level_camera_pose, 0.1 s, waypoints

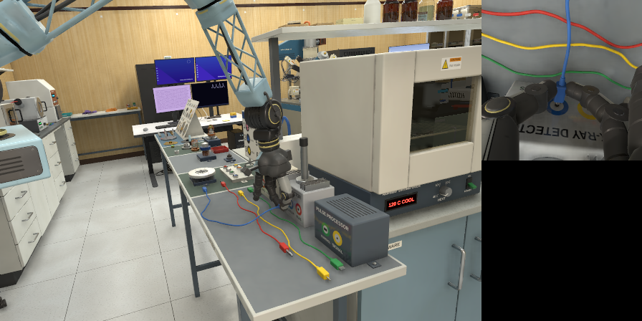R 88 398 915, 13 99 5, -44 1 90, 8, tips 0 -17 175, 30 102 174, 0 14 177, -30 95 176. Camera 1308, -2 27 96, 100 8 0
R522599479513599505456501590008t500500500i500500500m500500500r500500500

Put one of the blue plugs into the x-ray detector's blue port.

R522599478513599505456501590000t500530484i500507495m500455470
